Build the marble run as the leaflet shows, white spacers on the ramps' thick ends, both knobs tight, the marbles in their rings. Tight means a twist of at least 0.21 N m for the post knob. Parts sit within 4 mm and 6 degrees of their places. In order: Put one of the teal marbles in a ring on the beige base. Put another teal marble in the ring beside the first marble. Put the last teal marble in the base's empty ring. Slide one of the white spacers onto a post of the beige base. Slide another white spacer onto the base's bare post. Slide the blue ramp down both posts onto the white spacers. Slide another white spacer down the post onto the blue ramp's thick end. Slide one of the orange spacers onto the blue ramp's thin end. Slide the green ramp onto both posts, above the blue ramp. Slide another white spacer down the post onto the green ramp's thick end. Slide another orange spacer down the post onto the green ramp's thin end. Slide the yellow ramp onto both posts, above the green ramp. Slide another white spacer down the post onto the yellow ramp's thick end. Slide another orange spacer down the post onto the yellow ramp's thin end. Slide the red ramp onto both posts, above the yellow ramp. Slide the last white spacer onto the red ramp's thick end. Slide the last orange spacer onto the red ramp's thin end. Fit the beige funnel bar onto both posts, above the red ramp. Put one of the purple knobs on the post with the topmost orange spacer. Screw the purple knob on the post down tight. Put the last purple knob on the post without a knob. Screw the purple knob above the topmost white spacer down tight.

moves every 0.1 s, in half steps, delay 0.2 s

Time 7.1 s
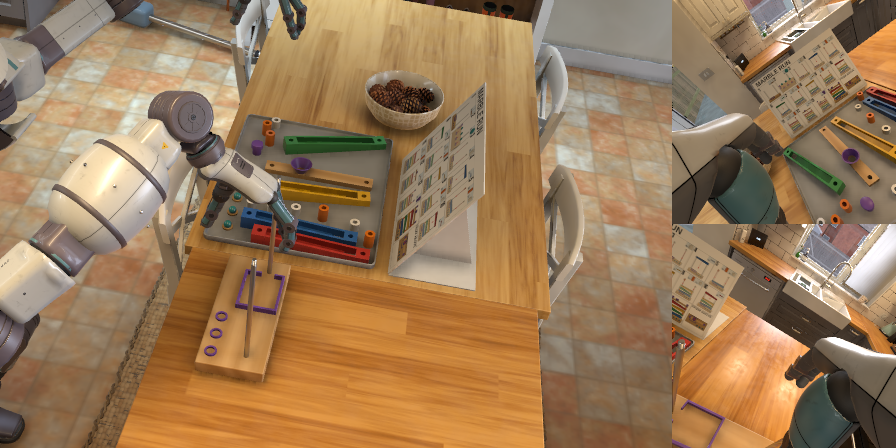C541 R492767543500600500598500479119t521486652i530630654m506630655e396761471 L491762716500600500402500521119t521514652i530370654m506370654e395782771

hold
Li499500500m500502500
Li497500500m500524498
Li495500500m500553482
Li494500499m502565454
Li495500499m503546449
Lm502519465
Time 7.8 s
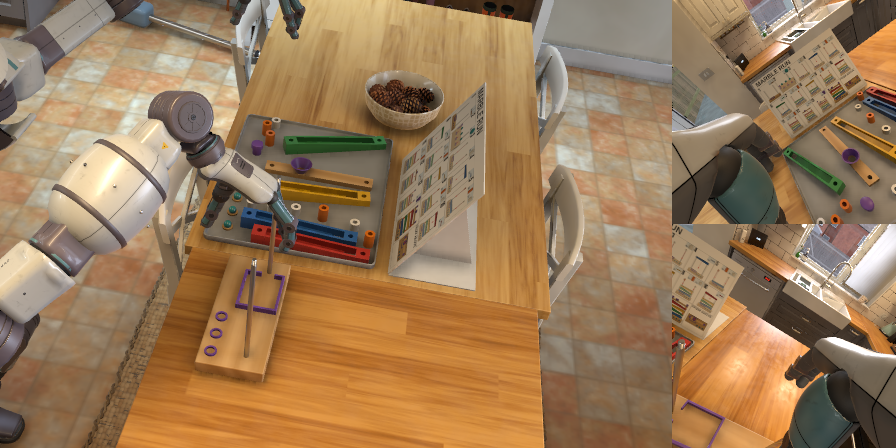C541 R492767543500600500598500479119t521486652i530630654m506630655e396761471 L491762716500600500402500521101t521514652i526371653m506413643e395782771

hold
Lm500502492
Lm500501495
R500492500 Lt500498500i499503500
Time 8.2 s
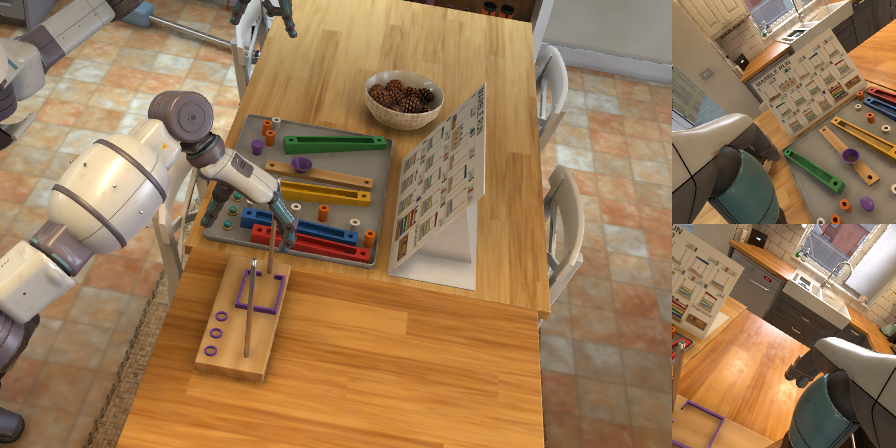C541 R492767543500600500598500479119t521486652i530630654m506630655e396761471 L491762716500600500402500521083t522514652i522376654m508445598e395782771

R500470500500504500500 Lt500495501i499506500
R497452488500508500500 Lt500492501i500508499
R490454457500512500500 Lt500490501i500505498
R482472424500514500500e464488475 Lt500489500
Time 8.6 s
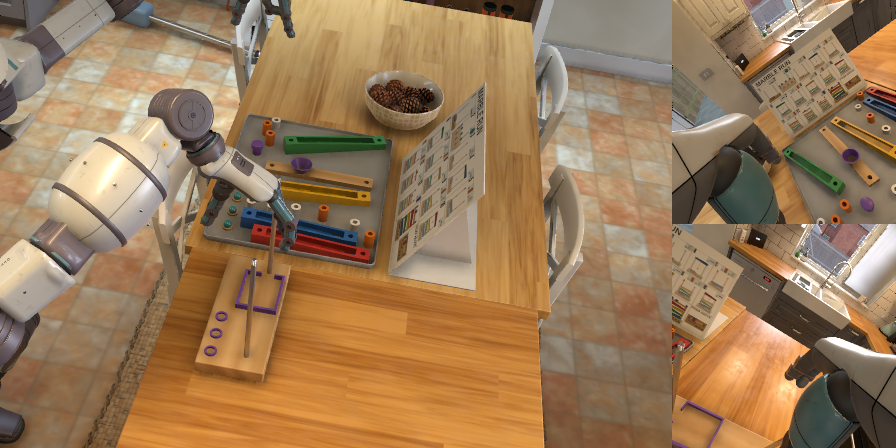C541 R492763543500600500597500478119t521486652i530630654m506630655e396758472 L491762716500600500402500521075t522510653i521384657m508446594e395782771

R477492398500516500500 Lt500490500i500504499
R474506389500516500500 Lt500490500i500507500
R474512387500516500500 Lt500490500i500510500
R477512390500514500500e442516458 Lt500489500i500511500
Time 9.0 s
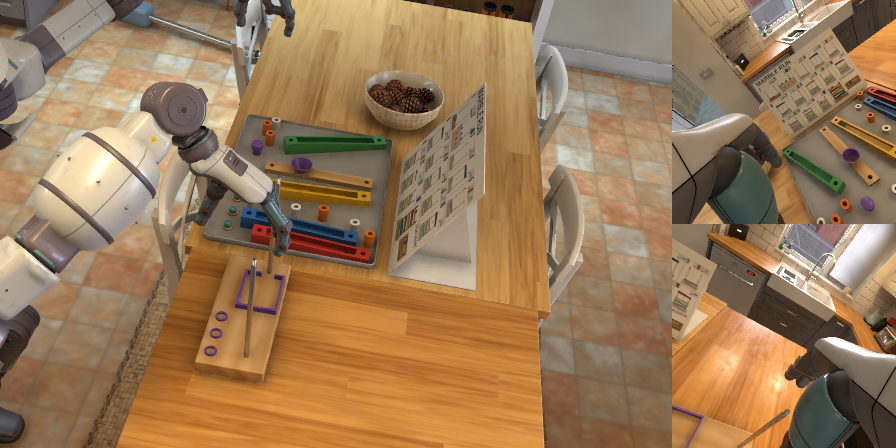C541 R488758527500600500595500468119t521486652i530630654m506630655e387759465 L491762716500600499402500521058t522496653i522390654m508446594e395782771

R475510391498514501500 Lt500489500i500511500
R475508391498516501500 Lt499489500i500510500
R474512389500516500500 Lt500490500i501510500
R476512388500514500500e446516470 Lt500491500i501511500
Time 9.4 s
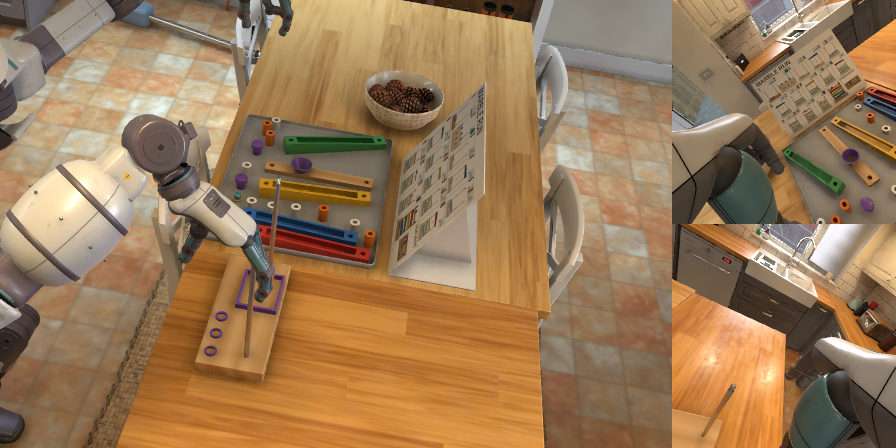C541 R483760504500600500591500458119t521486652i530630654m506630655e376763457 L491762716500600499402500521038t522483653i522404654m508446594e395782771

R474512389500514500500e444512472 Lt500491500i500504500
R475510391498516501500e447512476 Lt500492500i500504500
R475510391498516501500 Lt500497500i500503500
R475510391500514500500 Lt500501500i500501500
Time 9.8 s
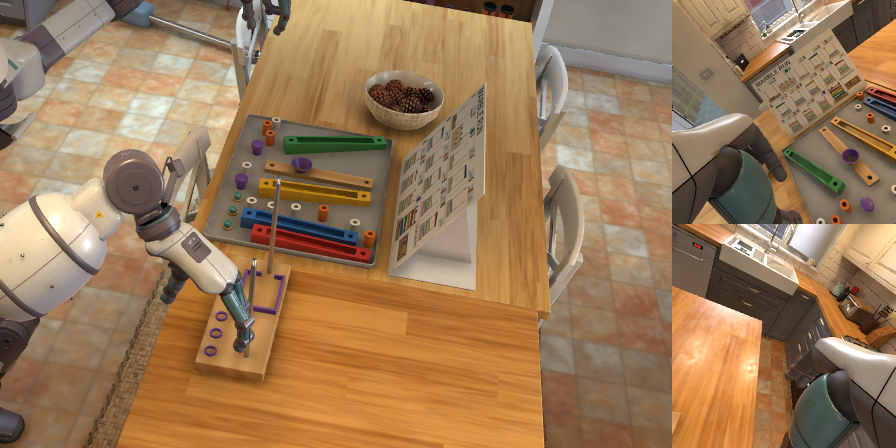C541 R478763481500600501586500449119t521486652i530630654m506630655e364767451 L491762716500600499402500521021t521471653i522413654m508446593e395783771

R475512391500514500500 Lt501492498i501508498m500500498
R475512391498514501500e458510485 Lt500498500i500501500m500499500
R478510400498514501500 Lt501494499i501505499m500500499
R480508414498512501500 Lt499503501i499496501m500500501
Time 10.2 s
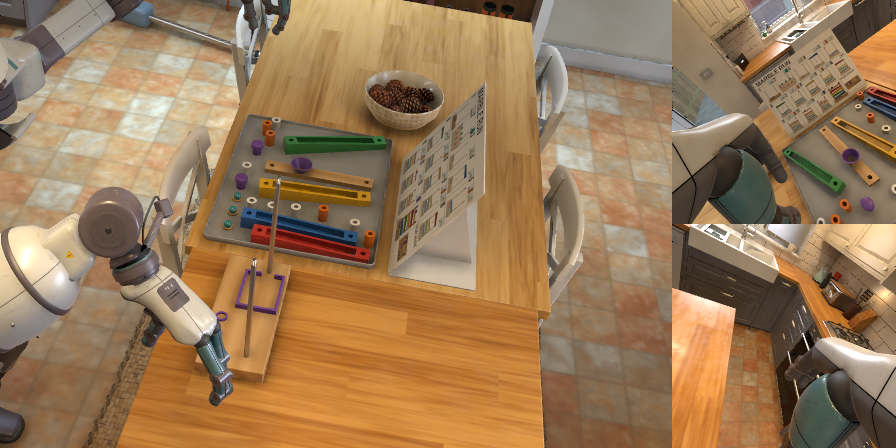C541 R473765459500600501580501440119t521486652i530630654m506630655e356770447 L491762716500600500402500521013t522466652i523419654m508446592e395782771

R486506435499510498500 Lt500499500i500500501
R492504457499506498500 Lt499503501i499497501
R496502478 Lt500501500
hold
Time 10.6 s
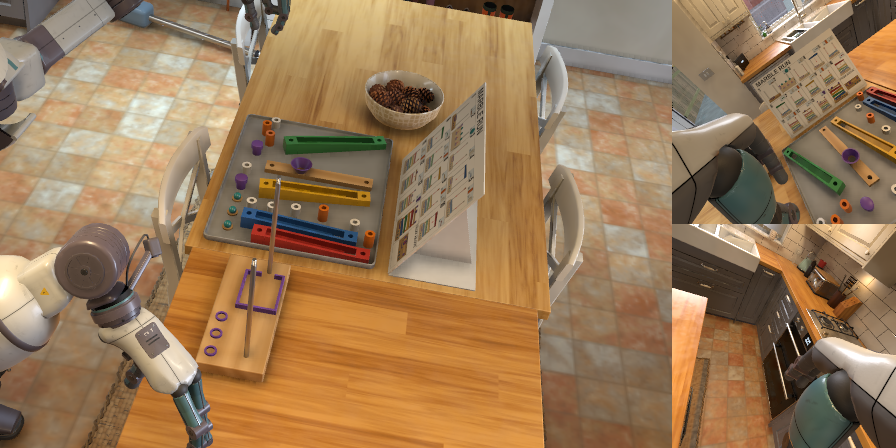C541 R470767442500600501575500434119t521486652i530630654m506630655e352771446 L491762716500600500402500521014t522466653i523417655m508446593e395782771

R501500502498500501500
hold
Li500501500 B500499502
B500494510
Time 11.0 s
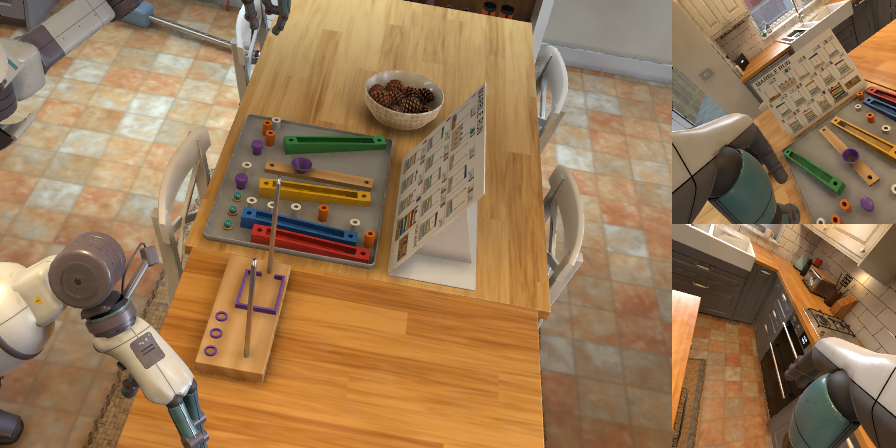C541 R469767441500600500575500433119t521486652i530630654m506630655e352772446 L491762716500600500402500521015t522467653i523416655m508446593e395782771

B500485524
B500477538
B501472546
B501472546
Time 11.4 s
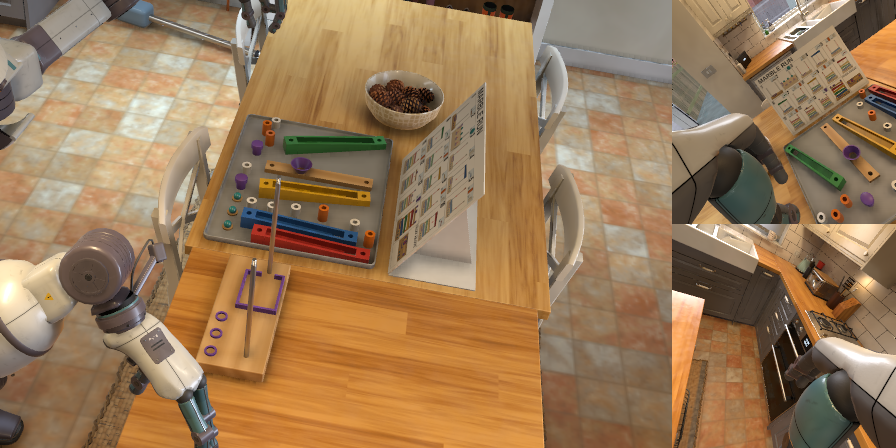C541 R479767446500600500578500438119t521486652i530630654m506630655e361772443 L484762722500600499401500515015t522467653i523417655m508446593e385782771

B501476539
B500484526
hold
hold
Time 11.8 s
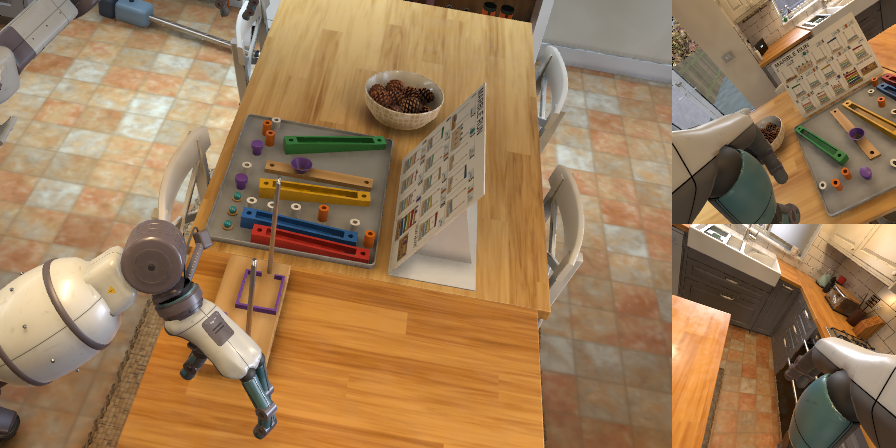C541 R494767455500600500585500447119t521486652i530630654m506630655e378772441 L470762730500600500400500505015t522467653i523417655m508446593e366782769

hold
hold
hold
hold
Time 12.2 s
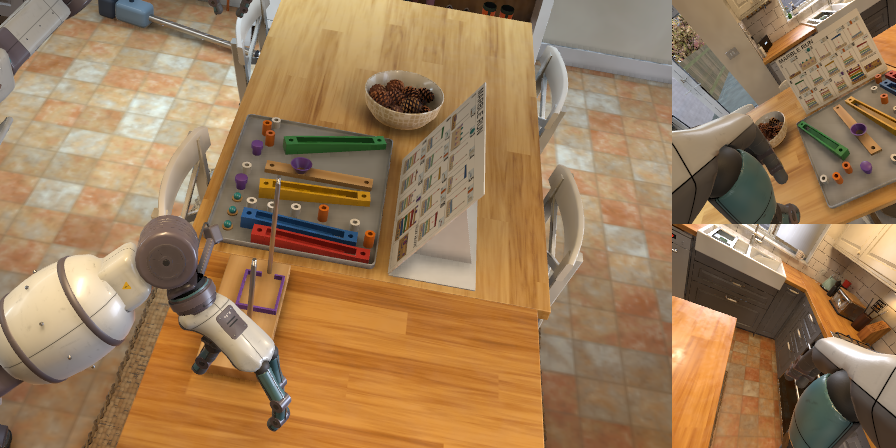C541 R495767456500600500585500447119t521486652i530630654m506630655e378772441 L469762731500600499400500504015t522467653i523417655m508446593e365782769

hold
hold
L501502498
L504512478498506501500
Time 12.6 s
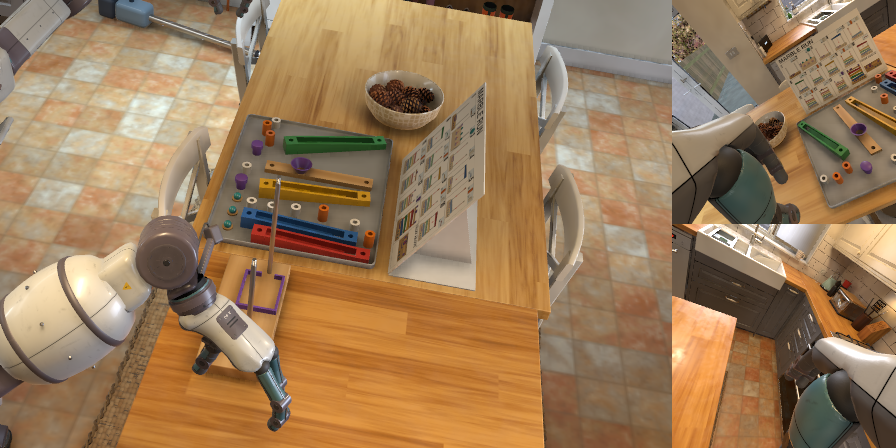C541 R495767456500600500585500447119t521486652i530630654m506630655e378772441 L469762731500600500400500504015t522467653i523417655m508446593e365782769

L506526457498514501500
L510540433498522501500
L514548419496526501500
L515554408494528502500
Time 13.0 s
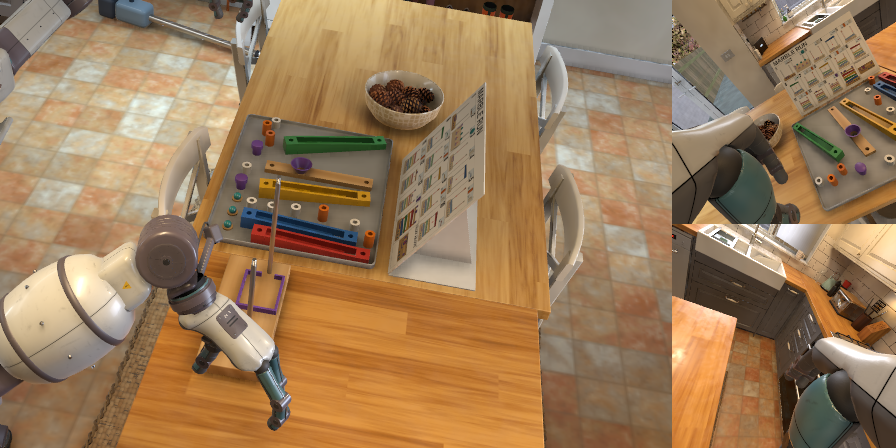C541 R495767456500600500585500447119t521486652i530630654m506630655e378772441 L470765725500600499401500510015t522467653i523417655m508446593e366784769

L515556406494528502500
L514556404494528502500e525508493
L516556404494530502500e530506489
L516556404494530502500
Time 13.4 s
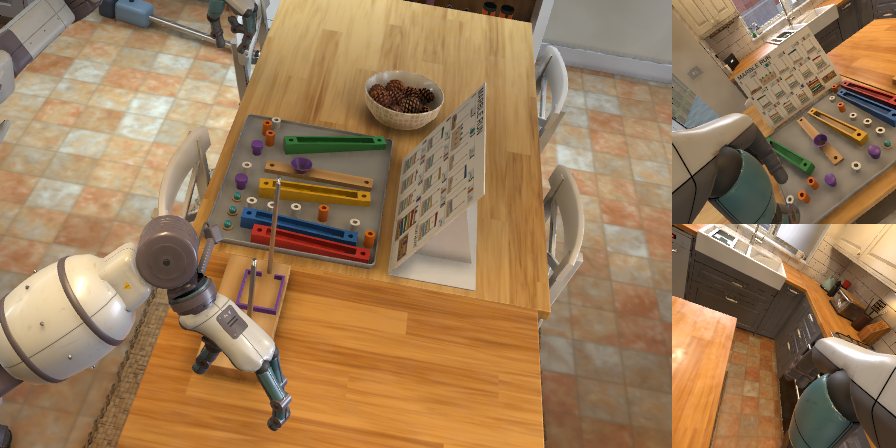C541 R495767456500600500585500447119t521486652i530630654m506630655e378772441 L473776706498600497404499530015t522467653i523417655m508446593e371786768

L516556404494530502500
L514556404494530502500
L514556404494530502500
L516556404494528502500
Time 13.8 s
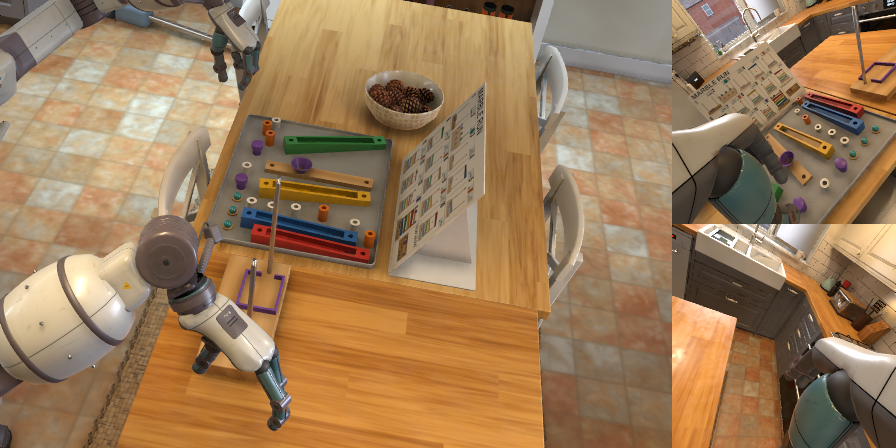C541 R495767456500600500585500447119t521486652i530630654m506630655e378771441 L476788686496600495413499549015t522467653i523417655m508446593e380789764

L516554404495528504500e558518471
L516556404495530504500e560520468
L516556404495530504500e562524463
L516556404495530504500e565528458
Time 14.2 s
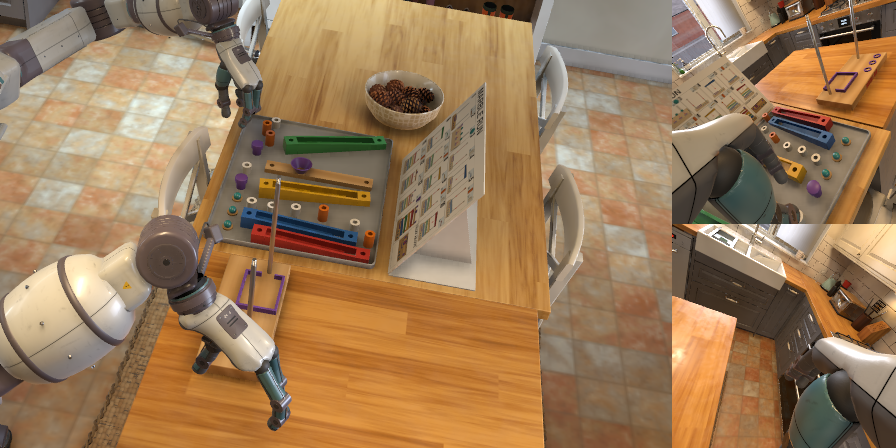C541 R495767456500600500585500447119t521486652i530630654m506630655e378772441 L479799667492599493425499566015t522467653i523417655m508446593e392793759

L516556404497528503500
L515556406497528503500
L515556406497528503500
L514550411497526503500
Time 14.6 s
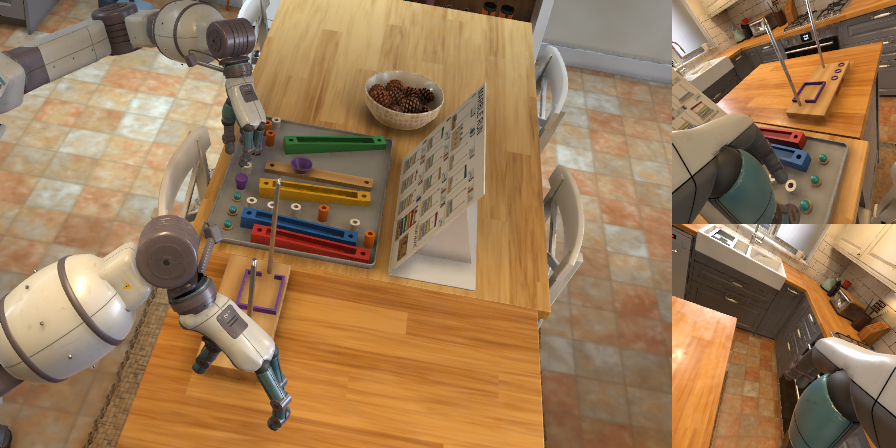C541 R495767456500600500585500447119t521486652i530630654m506630655e378772441 L482811647488599493441499580015t522467653i523417655m508446593e406799749

L512546419497524503500e555524447
L510534439496518501500e537518462
L507522460498512501500e524512474
L503512480
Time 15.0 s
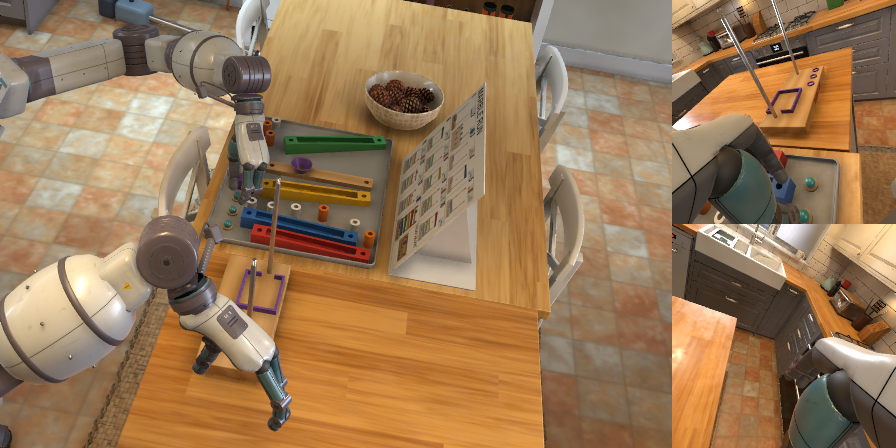C541 R495767456500600500585500447119t521486652i530630654m506630655e378772441 L485821629484599493456499590015t522467653i523417655m508446593e417805739

hold
hold
hold
hold
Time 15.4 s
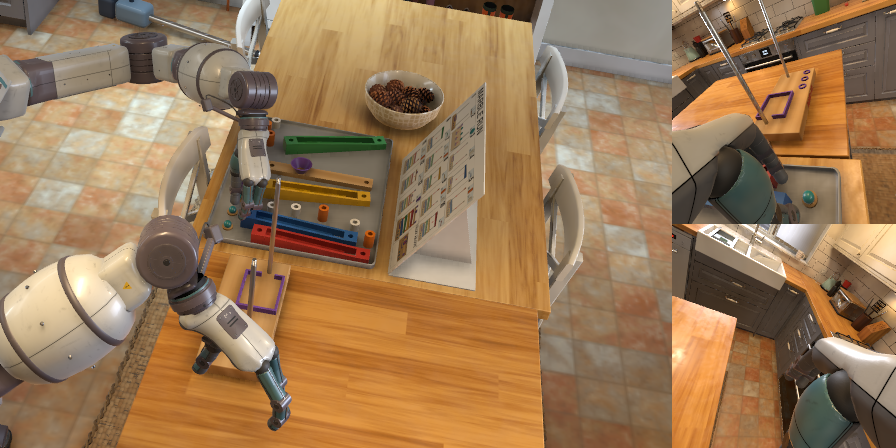C541 R495767456500600500585500447119t521486652i530630654m506630655e378772441 L486823626484598493460500591015t522467653i523417655m508446593e419806737

L493514496
L483530490
L480538489
L485532490
L490528495
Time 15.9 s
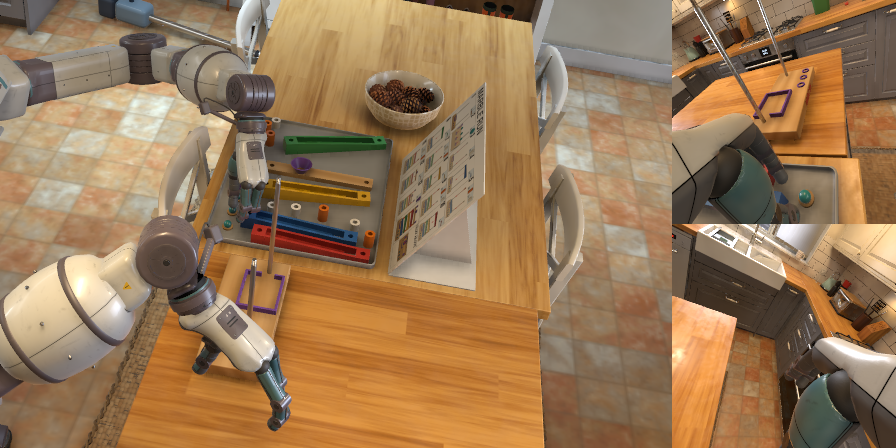C541 R495767456500600500585500447119t521486652i530630654m506630655e378772441 L483828624484598493460500591015t522467653i523417655m508446593e417808737

L493524496
L498514499
hold
L500502500
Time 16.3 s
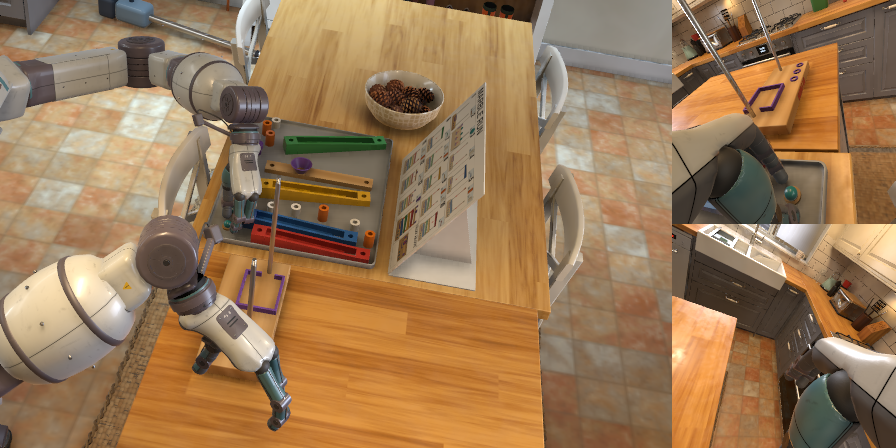C541 R495767456500600500585500447119t521486652i530630654m506630655e378772441 L482832623484599493460500591015t522467653i523417655m508446593e416810738

Li500499500
hold
L500502500500502500500t500501501
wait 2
L500502500t499501500
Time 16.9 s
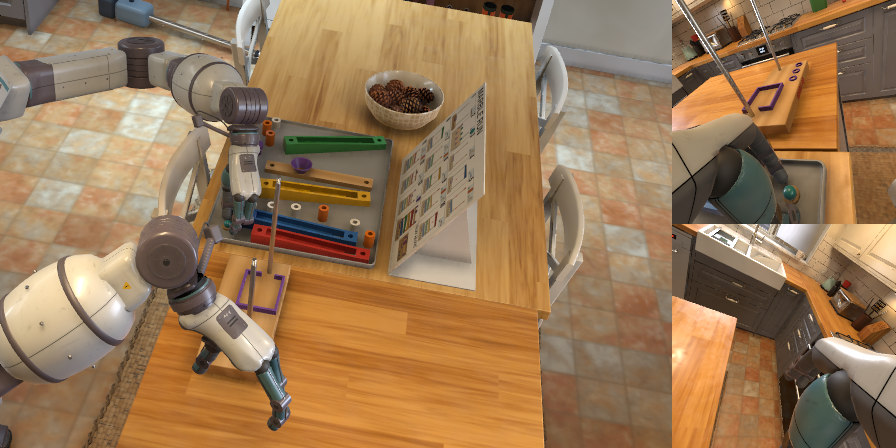C541 R495767456500600500585500447119t521486652i530630654m506630655e378772441 L482832623484599494460500592015t521467653i523416655m508446593e416810738

L500500500
Lt499502500
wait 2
Lt500496500i500503500
Lt500494500i500505500
hold
Lt500494500i501505500
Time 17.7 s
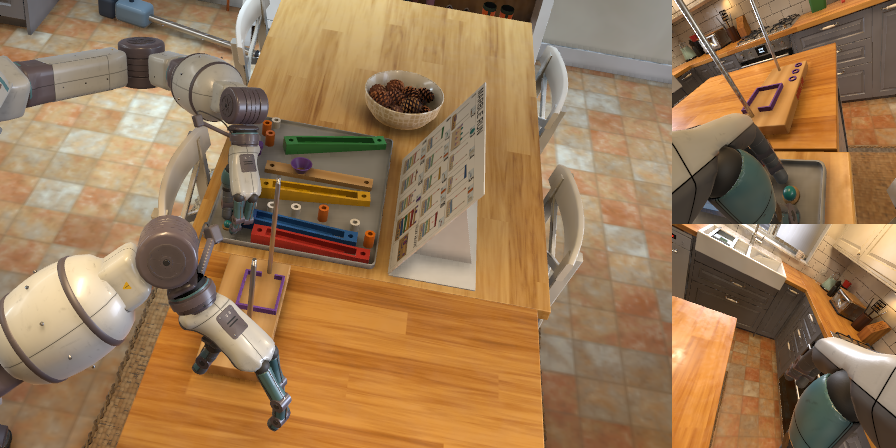C541 R495767456500600500585500447119t521486652i530630654m506630655e378772441 L482832623484599493460500592012t521465654i523419655m508446593e416810738

Lt500495500i501505500
Lt500494500i501505500
Lt500494499i500505500
Lt500497499i500501500
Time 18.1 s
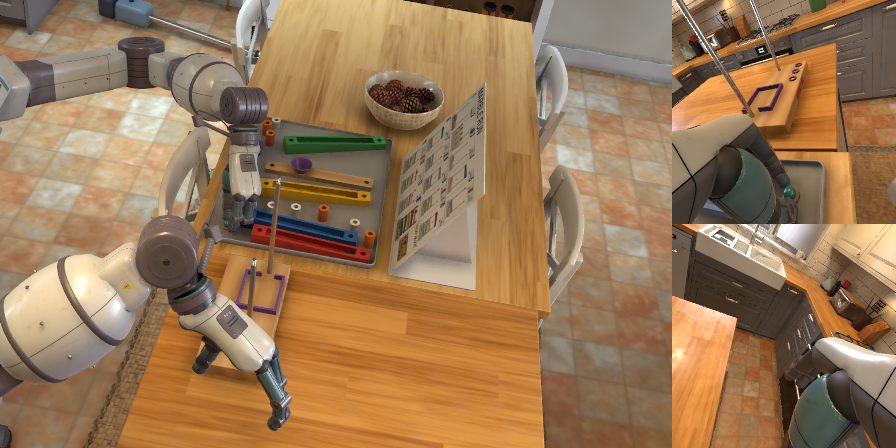C541 R495767456500600500585500447119t521486652i530630654m506630655e378772441 L482832623484599493460500592004t521460654i524425655m508446593e416810738

Lt501495498i501505498m500500498
Li501505498m500501496
Lt500497499i500504499
Lm500500496
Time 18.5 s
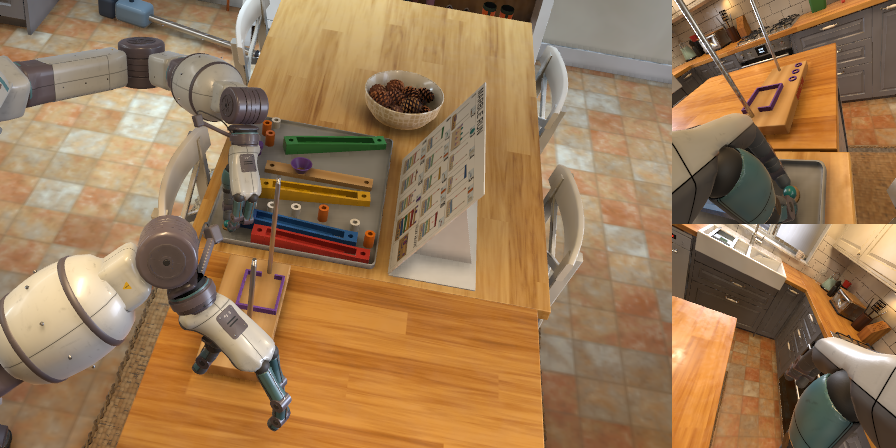C541 R495767456500600500585500447119t521486652i530630654m506630655e378772441 L482832623484599493460500592002t521458653i524425655m508446591e416810738

hold
Lm500499497
hold
L500488500
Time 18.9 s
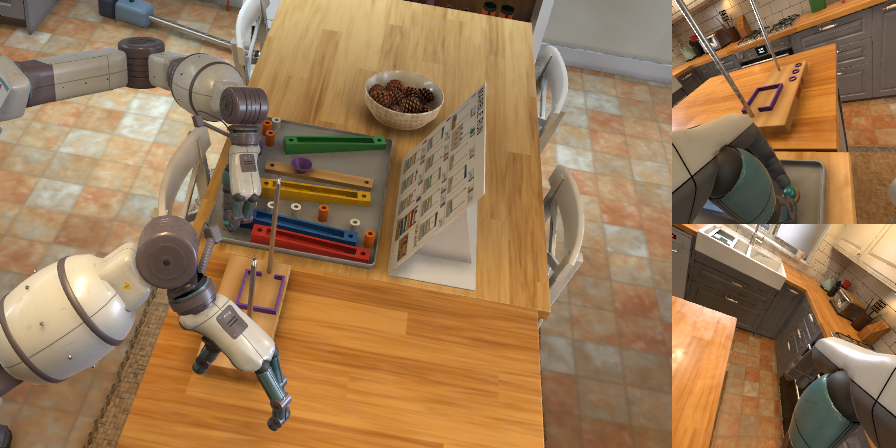C541 R495767456500600500585500447119t521486652i530630654m506630655e378772441 L482832623484599493460500592002t521458653i524425655m508446587e416810738

L499464498e506480498
L496450478498492501500e516474489
L491456446497480503500e520478484
L485474417495470505500e531484470
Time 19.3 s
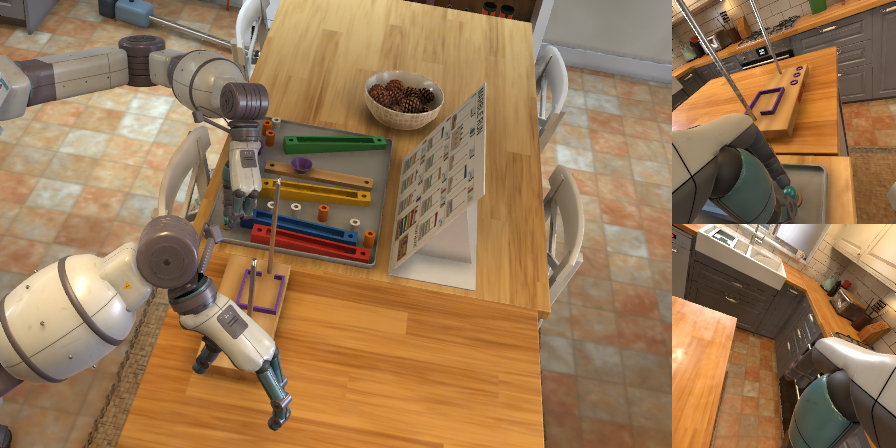C541 R495767456500600500585500447119t521486652i530630654m506630655e378771441 L481826622484598493459500591003t521458653i524425655m508446586e418807737

L480484402495464505500
L478492396495462505500t501496499m500500499
L478492394493462506500t501495499i501505498m500500498
L476494395493462506500t501494499i501506498m500500498
